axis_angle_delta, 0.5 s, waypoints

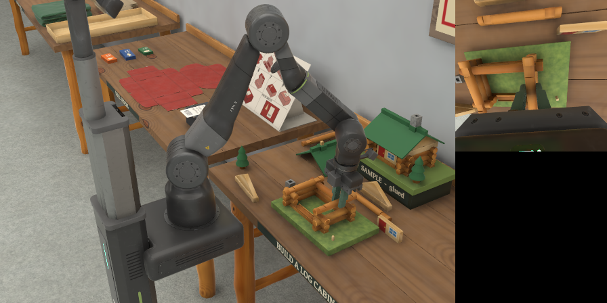R 437 -213 99, -1 13 -99, 3 -99 -13, 19. Base. Camera -432 -1228 1036, 39 77 -50, 88 -47 -4

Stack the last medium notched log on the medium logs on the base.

position: 0.0 0.0 -1.2; rotation: -0.36 -0.03 0.93 0.6; gripper: 0.0
base: -0.1 0.0 0.0
